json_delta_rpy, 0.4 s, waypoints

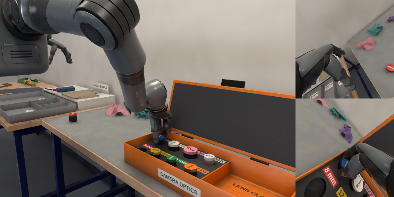R 438 -308 65, 0 0 -100, 91 42 0, 29, tips 17 23 124, 25 68 124, 6 69 125, -14 43 56. L 408 455 318, 1 1 -100, -100 1 -1, 96, tips 17 13 122, 29 -106 123, 6 -107 125, -18 -107 121. Camera -159 -885 397, 67 71 -21, 73 -68 0

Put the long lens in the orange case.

{"right": {"position": {"x": -0.4, "y": -0.3, "z": 1.3}, "grip": 0.35, "thumb": {"thumb_x": -0.3, "thumb_y": -2.6, "thumb_z": 0.1}, "index": {"index_x": 0.0, "index_y": 2.8, "index_z": 0.1}, "middle": {"middle_x": 0.0, "middle_y": 2.9, "middle_z": 0.1}, "ring": {"ring_x": 0.2, "ring_y": 0.1, "ring_z": 0.0}}, "left": {"position": {"x": 0.1, "y": -0.2, "z": 0.3}, "rotation": {"roll": -0.3, "pitch": 0.3, "yaw": 0.6}}}
